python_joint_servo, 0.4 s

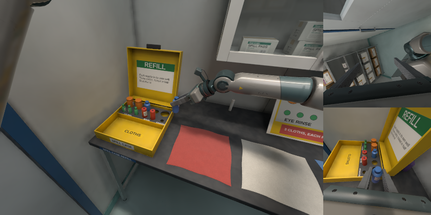R joints 98 47 -99 106 -90 35 5, 702 -95 137, 43 63 -64, 83 -56 0, 35. L joints 127 -5 5 91 10 99 74, 48 290 666, -63 24 -73, 63 -39 -67, 128. Torso joints 573. Base. Head -2 36. Camera 142 -5 514, 81 -3 -59, -4 -100 0
right.servo_j([1.719, 0.812, -1.735, 1.851, -1.564, 0.615, 0.092])
right.gripper.move(0.035)
left.servo_j([2.224, -0.090, 0.080, 1.595, 0.176, 1.736, 1.285])
left.gripper.move(0.128)
torso.move(0.573)
base.move(0.000, 0.000, 0.000)
head.move(-0.036, 0.629)

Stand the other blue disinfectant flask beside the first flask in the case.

right.servo_j([1.712, 0.618, -1.742, 1.701, -1.600, 0.597, 0.164])
right.gripper.move(0.032)
left.servo_j([2.225, -0.090, 0.080, 1.596, 0.176, 1.735, 1.284])
